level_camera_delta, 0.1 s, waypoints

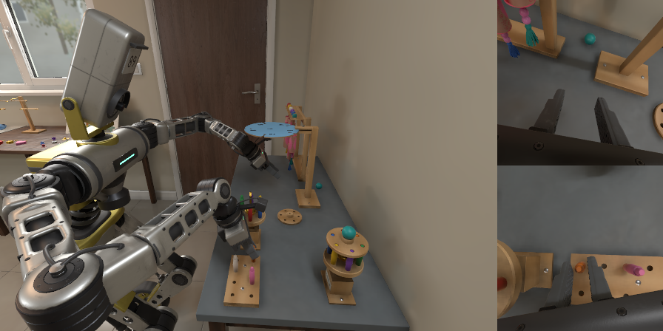R 5 459 461, 41 91 8, 18 0 -98, 21. L 112 435 868, 72 69 3, 4 0 -100, 42. Base. Camera 513, 0 42 91, 100 1 0

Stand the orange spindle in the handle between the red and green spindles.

R500499500500501501479 L500500500500501501500 B499500500
